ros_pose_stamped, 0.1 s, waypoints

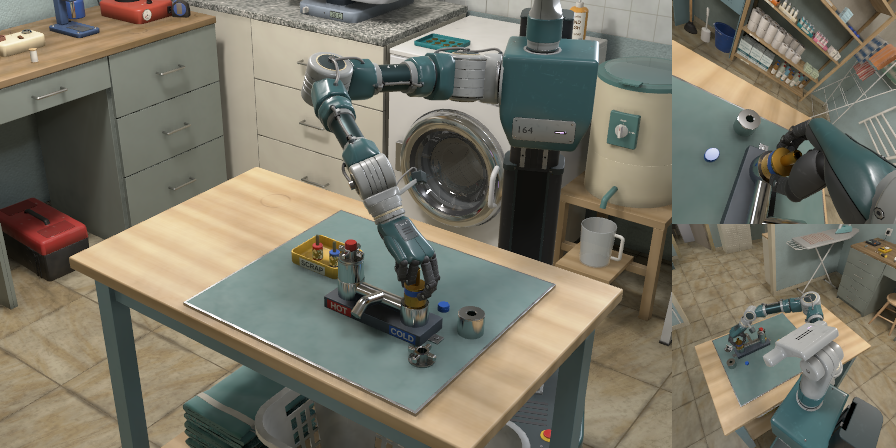R 593 -177 107, -1 0 -100, 60 80 0, 34, tips 15 22 124, 24 71 126, 6 71 125, -10 41 57, -21 40 52. Base. Camera 2014 59 1001, -85 -23 -47, -26 97 -1
pose: {position: {x: 0.5926, y: -0.1769, z: 0.1075}, orientation: {x: -0.314, y: -0.949, z: -0.001, w: 0.003}}
gripper: {position: 0.0340}
thumb: {thumb_x: 0.0148, thumb_y: 0.0219, thumb_z: 0.1240}
index: {index_x: 0.0242, index_y: 0.0711, index_z: 0.1256}
middle: {middle_x: 0.0060, middle_y: 0.0706, middle_z: 0.1247}
ring: {ring_x: -0.0098, ring_y: 0.0414, ring_z: 0.0571}
little: {little_x: -0.0212, little_y: 0.0398, little_z: 0.0521}
base: {forward: 0.0000, left: 0.0000, turn_left: 0.000}

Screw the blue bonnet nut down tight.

pose: {position: {x: 0.5927, y: -0.1778, z: 0.1088}, orientation: {x: -0.455, y: -0.891, z: -0.002, w: 0.004}}
gripper: {position: 0.0198}
thumb: {thumb_x: 0.0177, thumb_y: 0.0424, thumb_z: 0.1188}
index: {index_x: 0.0223, index_y: 0.0580, index_z: 0.1225}
middle: {middle_x: 0.0055, middle_y: 0.0614, middle_z: 0.1219}
ring: {ring_x: -0.0097, ring_y: 0.0415, ring_z: 0.0569}
little: {little_x: -0.0207, little_y: 0.0396, little_z: 0.0522}
base: {forward: -0.0001, left: -0.0001, turn_left: -0.001}
